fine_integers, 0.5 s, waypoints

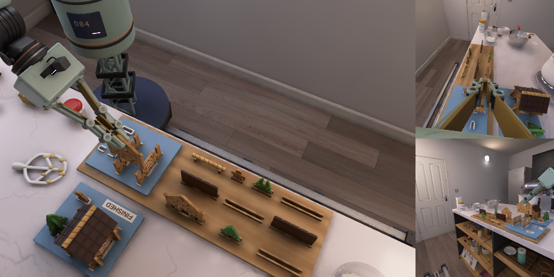R 783 225 202, 38 63 -68, 86 -51 0, 7. Base. Camera 1246 427 892, -55 2 -84, 4 100 0
78323,22513,20223,-22320,-12661,-9797,665,0,0,0

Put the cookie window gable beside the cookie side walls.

78271,22349,18790,-22355,-12636,-9720,770,-3,-2,0
